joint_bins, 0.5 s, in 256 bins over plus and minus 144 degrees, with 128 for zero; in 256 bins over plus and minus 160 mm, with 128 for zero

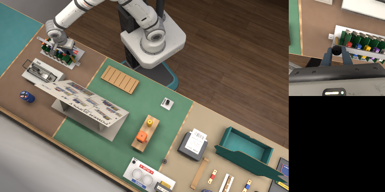R joints 111 22 105 0 53 -64, -124 -469 947, 0 -1 -100, -73 -68 1, 25. Torso joints 431. Base. Camera 647 -480 2080, -25 18 -95, 58 82 0

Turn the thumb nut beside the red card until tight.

128 128 128 128 128 185 44 128 128 128 128
